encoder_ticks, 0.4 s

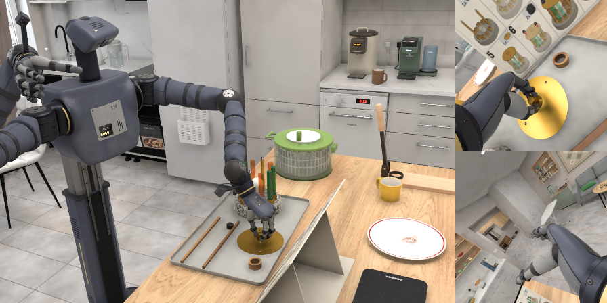R joints 86 64 -28 119 39 -95 124, 517 -381 647, 95 29 -13, 30 -95 5, 96, tips 15 -12 123, 21 106 124, 4 106 125, -13 107 122, -28 104 102. L joints 85 23 -115 76 50 -46 78, 662 115 28, 0 0 -100, -100 1 0, 14, tips 16 -30 124, 24 -59 125, 7 -59 126, -9 -40 64, -21 -39 57. Torso joints 792. Camera 1409 -892 866, -60 70 -40, 77 63 -6
3030,2774,1731,3404,2487,971,3457,96,15,-12,123,21,106,124,4,106,125,-13,107,122,-28,104,102,3014,2315,738,2915,2621,1522,2936,14,16,-30,124,24,-59,125,7,-59,126,-9,-40,64,-21,-39,57,792

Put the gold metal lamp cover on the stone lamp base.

3023,2779,1733,3410,2488,974,3462,96,15,-12,123,21,106,124,4,106,125,-13,107,122,-28,104,102,3088,2359,753,2990,2684,1490,2877,0,17,-52,117,22,-50,122,6,-47,120,-9,-40,60,-21,-39,55,795
